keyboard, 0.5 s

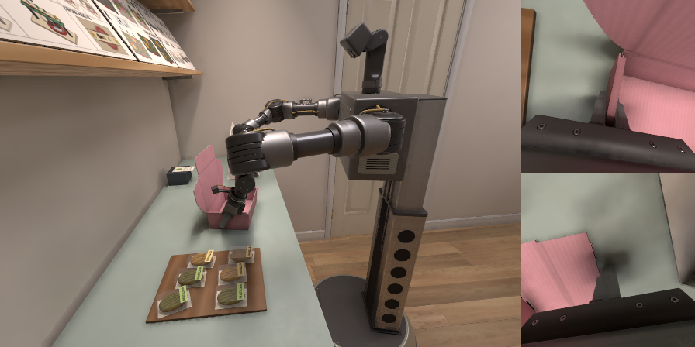R -102 540 1197, 0 100 1, 13 -1 99, 0. L -171 524 802, -47 88 6, 12 0 99, 9. Base. Camera 552, -2 37 93, 100 5 0

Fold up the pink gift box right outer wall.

R> a1 r9 s5 L> x9
